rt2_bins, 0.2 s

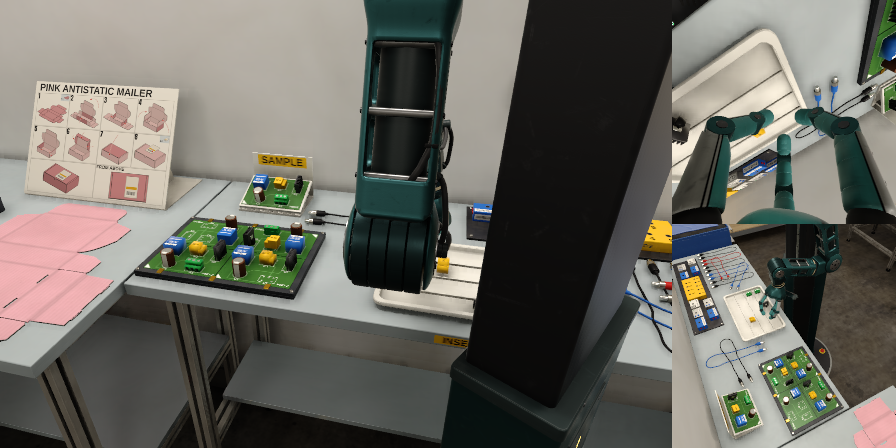R 183 -173 91, 37 -32 -87, 78 -41 48, 30, tips 0 -23 152, 21 12 153, -20 12 153. Base. Camera -211 431 534, 60 -64 -49, -73 -68 -1

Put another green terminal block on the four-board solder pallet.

0 105 120 127 130 155 155 204 128 128 128 128 128 128 128 128 128 128 128 128
